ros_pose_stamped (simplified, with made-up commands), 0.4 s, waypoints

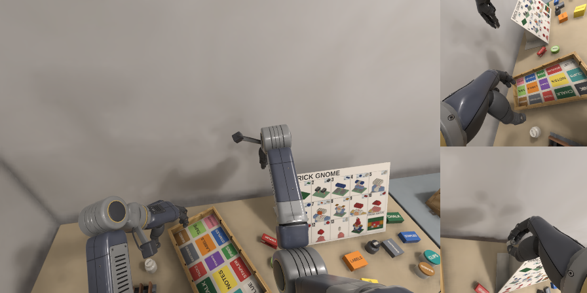R 625 -249 311, 0 0 -100, 92 -40 0, 8, tips 15 37 123, 24 60 125, 6 58 124, -10 42 56, -22 42 51. L 440 80 265, 0 0 -100, -62 79 0, 75, tips 15 -2 124, 24 -92 125, 6 -92 125, -10 -41 66, -21 -40 59. Base. Camera 118 -13 853, 75 -12 -65, -15 -99 0
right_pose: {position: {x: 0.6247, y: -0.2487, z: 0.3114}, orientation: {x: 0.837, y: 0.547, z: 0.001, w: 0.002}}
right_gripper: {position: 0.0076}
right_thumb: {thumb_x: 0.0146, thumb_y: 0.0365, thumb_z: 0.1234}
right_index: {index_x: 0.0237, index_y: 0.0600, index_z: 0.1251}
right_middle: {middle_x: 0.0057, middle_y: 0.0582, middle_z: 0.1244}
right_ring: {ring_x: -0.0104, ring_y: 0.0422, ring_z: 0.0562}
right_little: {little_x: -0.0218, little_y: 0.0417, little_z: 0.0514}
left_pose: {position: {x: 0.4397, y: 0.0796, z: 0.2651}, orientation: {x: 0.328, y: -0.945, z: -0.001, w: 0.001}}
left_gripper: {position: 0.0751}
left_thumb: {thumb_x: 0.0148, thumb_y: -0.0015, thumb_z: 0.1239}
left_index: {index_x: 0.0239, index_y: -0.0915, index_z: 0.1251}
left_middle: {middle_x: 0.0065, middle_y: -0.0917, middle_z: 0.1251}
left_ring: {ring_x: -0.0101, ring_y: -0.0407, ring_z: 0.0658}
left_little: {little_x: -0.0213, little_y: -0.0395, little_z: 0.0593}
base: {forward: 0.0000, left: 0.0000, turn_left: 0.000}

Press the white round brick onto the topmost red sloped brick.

right_pose: {position: {x: 0.6249, y: -0.2489, z: 0.3225}, orientation: {x: 0.835, y: 0.549, z: 0.001, w: -0.003}}
right_gripper: {position: 0.0000}
right_thumb: {thumb_x: 0.0162, thumb_y: 0.0456, thumb_z: 0.1210}
right_index: {index_x: 0.0227, index_y: 0.0553, index_z: 0.1236}
right_middle: {middle_x: 0.0055, middle_y: 0.0545, middle_z: 0.1226}
right_ring: {ring_x: -0.0106, ring_y: 0.0425, ring_z: 0.0558}
right_little: {little_x: -0.0210, little_y: 0.0407, little_z: 0.0521}
left_pose: {position: {x: 0.4394, y: 0.0792, z: 0.2652}, orientation: {x: 0.331, y: -0.943, z: -0.001, w: 0.000}}
left_gripper: {position: 0.0749}
left_thumb: {thumb_x: 0.0149, thumb_y: -0.0017, thumb_z: 0.1240}
left_index: {index_x: 0.0239, index_y: -0.0914, index_z: 0.1251}
left_ring: {ring_x: -0.0101, ring_y: -0.0406, ring_z: 0.0649}
left_little: {little_x: -0.0214, little_y: -0.0396, little_z: 0.0586}
base: {forward: -0.0005, left: -0.0008, turn_left: 0.000}
